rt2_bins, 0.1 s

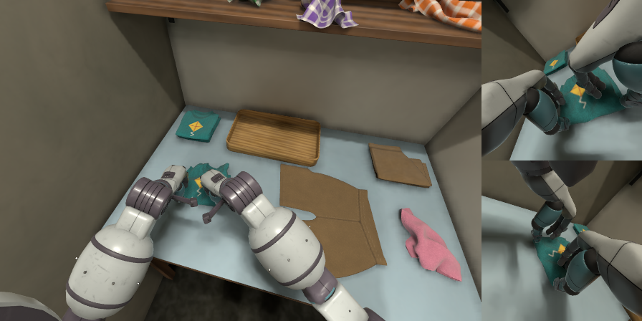R 499 128 856, 11 6 -99, 78 61 12, 33, tips 22 31 153, 30 84 155, 6 85 154. L 509 245 859, 13 4 -99, -98 -12 -13, 32, tips 21 -31 153, 30 -84 154, 6 -84 154. Base. Camera 123 6 1529, 63 5 -78, 8 -100 0

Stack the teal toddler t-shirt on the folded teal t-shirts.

0 128 128 124 129 128 128 185 128 128 128 128 128 128 128 128 128 127 128 123 128 129 128 186 128 128 128 128 128 128 128 128 128 128 128 128
